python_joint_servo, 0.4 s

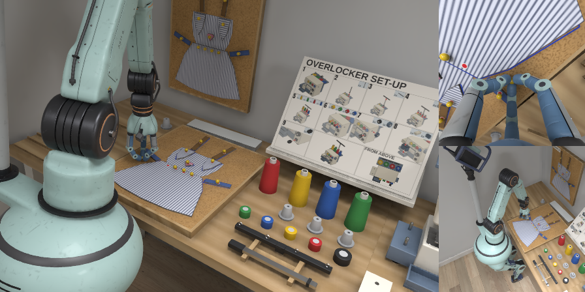R joints -19 21 136 -10 16 -66, 292 111 18, -1 0 -100, -8 100 0, 5, tips 0 -10 146, 9 5 146, -10 5 146. Torso joints 262. Base. Camera -525 -574 668, 78 40 -49, 50 -86 9
arm.servo_j([-0.332, 0.365, 2.371, -0.170, 0.274, -1.159])
arm.gripper.move(0.005)
arm.move_thumb(0.000, -0.010, 0.146)
arm.move_index(0.009, 0.005, 0.146)
arm.move_middle(-0.010, 0.005, 0.146)
torso.move(0.262)
base.move(0.000, 0.000, 0.000)

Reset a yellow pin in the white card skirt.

arm.servo_j([-0.325, 0.302, 2.361, -0.376, 0.306, -1.085])
arm.gripper.move(0.000)
arm.move_thumb(0.000, -0.004, 0.143)
arm.move_index(0.000, 0.000, 0.141)
arm.move_middle(-0.001, 0.001, 0.141)
